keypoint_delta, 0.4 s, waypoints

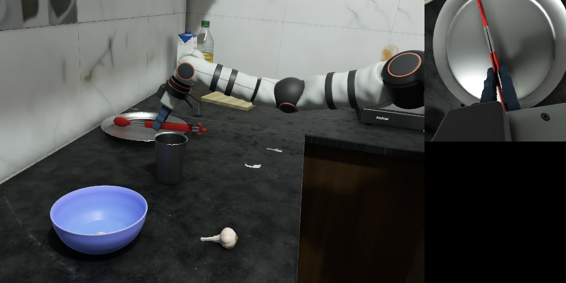R -129 366 1040, -42 90 10, 23 0 97, 11. Camera 1215, 3 36 93, 100 -8 0

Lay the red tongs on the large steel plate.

R496500488492501456513501543
